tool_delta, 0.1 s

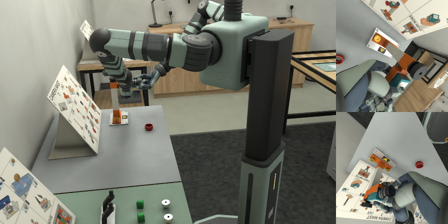R -168 526 1483, -99 -5 -11, 0 91 -41, 13, tips 11 21 104, 12 56 105, 6 38 52, -8 36 47. L -217 529 1475, -4 0 100, 3 -100 0, 33, tips 12 -14 104, 20 -59 106, 5 -59 105, -8 -37 47. Base. Camera 710, -1 42 91, 100 3 0

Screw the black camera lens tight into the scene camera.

R500500500500500500487t506516496i503486495m500500500r500500500 L500500500500500500485t503465488i498519494m499517493r500500500 B500500500
